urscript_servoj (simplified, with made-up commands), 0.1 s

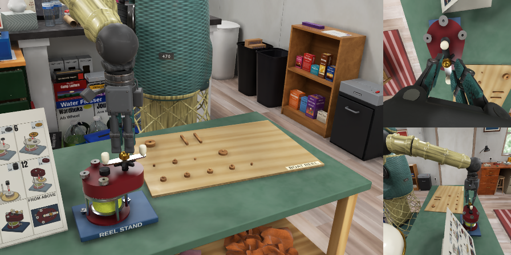R joints 120 12 42 67 -44 -70 122, 928 -80 208, 0 0 -100, -100 -3 0, 28. Torso joints 550. Camera 1755 49 631, -91 3 -42, 3 100 2
servoj([2.1013, 0.2165, 0.7281, 1.1689, -0.7718, -1.2287, 2.1221])
rq_move(192)
set_torso([0.550])

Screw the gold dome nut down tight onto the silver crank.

servoj([2.0703, 0.2492, 0.8066, 1.1700, -0.8509, -1.2622, 1.7139])
